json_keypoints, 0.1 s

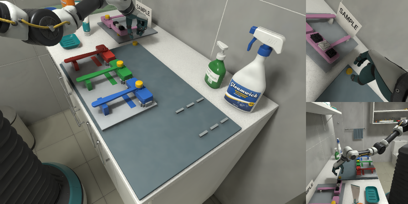R 651 -438 65, 0 0 -100, 89 -45 0, 35, tips 15 22 125, 24 72 126, 6 72 125, -10 40 66, -21 39 59. Base. Camera -166 -701 485, 69 14 -71, 23 -97 4
{"arm": {"points": [650.6, -438.2, 184.5, 626.3, -425.3, 64.6, 674.9, -450.1, 64.5], "thumb": [14.9, 22.2, 124.8], "index": [24.2, 71.7, 125.9], "middle": [6.3, 72.0, 125.4], "ring": [-9.7, 40.3, 65.6], "little": [-21.5, 38.9, 59.3]}, "base": [0.0, 0.0, 0.000]}

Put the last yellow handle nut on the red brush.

{"arm": {"points": [651.4, -435.9, 180.3, 627.3, -422.9, 60.4, 675.8, -447.7, 60.3], "thumb": [15.1, 22.2, 124.8], "index": [24.2, 71.7, 125.8], "middle": [6.2, 71.5, 125.3], "ring": [-9.7, 40.4, 65.6], "little": [-21.2, 39.1, 58.5]}, "base": [-0.1, 0.1, 0.000]}
